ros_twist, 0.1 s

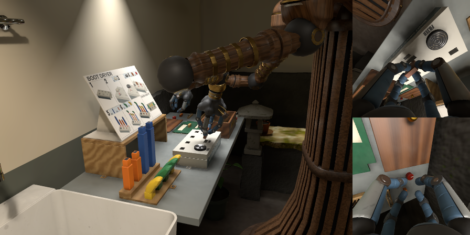R 741 -541 84, 43 -19 -88, 51 -75 41, 37, tips 0 -29 179, 28 0 179, 0 29 179, -28 0 179. L 439 17 130, 22 -20 -96, 12 98 -17, 35, tips 0 27 179, 14 0 179, 0 -28 179, -15 0 179. Base. Camera 237 1239 555, 27 -92 -28, -96 -27 -3

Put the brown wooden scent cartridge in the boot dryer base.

right_twist: {linear: {x: 0.000, y: 0.000, z: 0.000}, angular: {x: 0.00, y: 0.00, z: 0.00}}
right_gripper: {position: 0.038}
right_thumb: {thumb_x: 0.000, thumb_y: 0.000, thumb_z: 0.000}
right_index: {index_x: 0.000, index_y: 0.000, index_z: 0.000}
right_middle: {middle_x: 0.000, middle_y: 0.000, middle_z: 0.000}
right_ring: {ring_x: 0.000, ring_y: 0.000, ring_z: 0.000}
left_twist: {linear: {x: -0.003, y: 0.014, z: -0.046}, angular: {x: -0.07, y: 0.04, z: -0.17}}
left_gripper: {position: 0.020}
left_thumb: {thumb_x: 0.000, thumb_y: 0.000, thumb_z: 0.000}
left_index: {index_x: 0.000, index_y: 0.000, index_z: 0.000}
left_middle: {middle_x: 0.000, middle_y: 0.000, middle_z: 0.000}
left_ring: {ring_x: 0.000, ring_y: 0.000, ring_z: 0.000}
cmd_vel: {linear: {x: 0.000, y: 0.000}, angular: {z: 0.00}}
